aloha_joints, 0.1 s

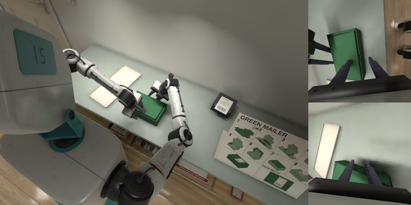R joints 62 9 -60 54 73 -71 30, 601 13 845, 10 47 -88, 8 -88 -46, 44. L joints 92 16 -108 108 67 -74 9, 443 24 876, 31 1 -95, -95 -3 -31, 70. Torso joints 386. Base. Camera 9 -316 1776, 49 27 -83, 50 -87 2
[1.599, 0.278, -1.891, 1.881, 1.170, -1.300, 0.160, 0.55, 1.078, 0.164, -1.042, 0.949, 1.275, -1.238, 0.529, 0.34, 0.386, 0.000, 0.000, 0.000]

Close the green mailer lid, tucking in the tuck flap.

[1.575, 0.277, -1.888, 1.835, 1.211, -1.282, 0.108, 0.55, 1.102, 0.181, -1.026, 0.972, 1.274, -1.259, 0.562, 0.34, 0.386, 0.000, 0.000, 0.000]
